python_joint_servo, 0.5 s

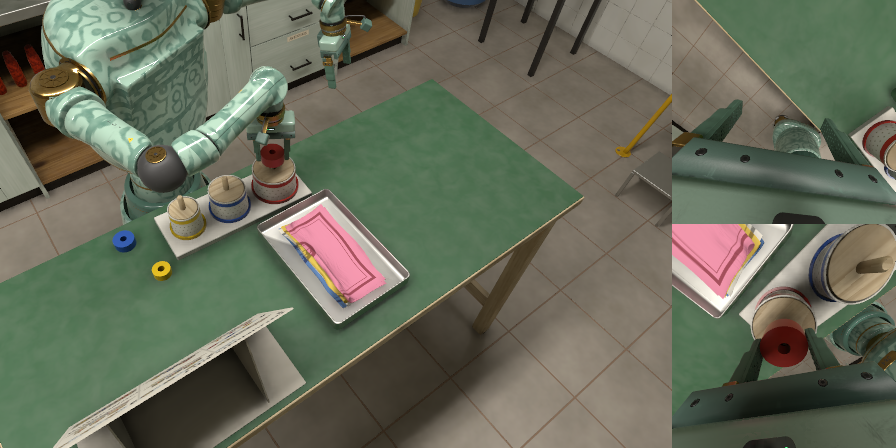R joints 98 13 -83 98 -131 120 -82, 450 -3 977, 0 0 -100, -81 -59 0, 58. L joints 82 67 -55 121 132 -131 -73, 450 330 1016, 18 3 -98, 17 -99 0, 110. Torso joints 276. Base. Camera 997 -743 1905, -26 54 -80, 87 49 5
right.servo_j([1.719, 0.231, -1.441, 1.710, -2.294, 2.096, -1.437])
right.gripper.move(0.058)
left.servo_j([1.430, 1.174, -0.962, 2.114, 2.297, -2.286, -1.278])
left.gripper.move(0.110)
torso.move(0.276)
base.move(0.000, 0.000, 0.000)

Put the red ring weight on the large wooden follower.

right.servo_j([1.696, 0.234, -1.453, 1.716, -2.306, 2.075, -1.423])
right.gripper.move(0.048)
